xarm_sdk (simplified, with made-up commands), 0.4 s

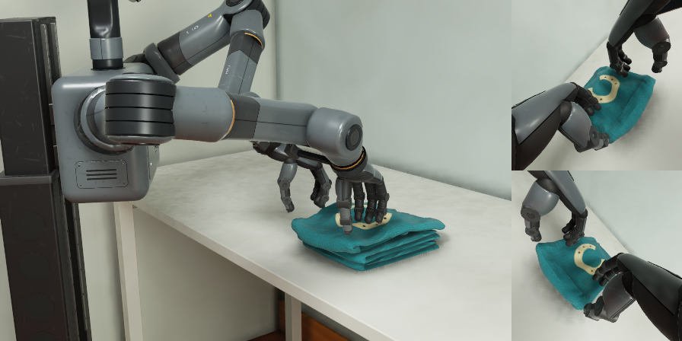R 516 -210 98, 3 4 -100, 59 81 5, 47, tips 17 15 124, 26 79 124, 6 79 125, -15 79 121. L 436 -91 100, 6 1 -100, -97 -24 -6, 47, tips 17 -15 123, 26 -78 124, 6 -78 125, -15 -79 121. Base. Camera 282 -1392 507, 4 97 -25, 100 -5 -3
right.set_servo_cartesian([516.0, -209.7, 98.1, 177.2, -0.1, 144.0])
right.set_gripper_position(416)
right.move_thumb(17.0, 15.2, 123.5)
right.move_index(26.5, 78.7, 124.5)
right.move_middle(5.6, 78.7, 124.8)
right.move_ring(-15.5, 79.1, 121.1)
left.set_servo_cartesian([435.6, -91.1, 100.4, -176.8, -0.3, -76.4])
left.set_gripper_position(413)
left.move_thumb(17.0, -15.2, 123.3)
left.move_index(26.4, -78.3, 124.4)
left.move_middle(5.6, -78.3, 124.7)
left.move_ring(-15.4, -78.7, 121.1)
base.move(0.0, 0.0, 0.0)

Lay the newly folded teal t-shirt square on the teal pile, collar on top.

right.set_servo_cartesian([515.8, -208.0, 95.0, 177.1, 0.0, 144.0])
right.set_gripper_position(418)
right.move_thumb(17.1, 14.6, 123.4)
right.move_index(26.4, 78.9, 124.3)
right.move_middle(5.6, 77.9, 124.2)
right.move_ring(-15.9, 78.9, 121.1)
left.set_servo_cartesian([435.5, -91.3, 97.0, -176.9, -0.4, -76.4])
left.set_gripper_position(416)
left.move_thumb(17.1, -14.9, 123.2)
left.move_index(26.2, -78.4, 124.3)
left.move_middle(5.6, -78.3, 125.2)
left.move_ring(-15.7, -78.2, 121.1)
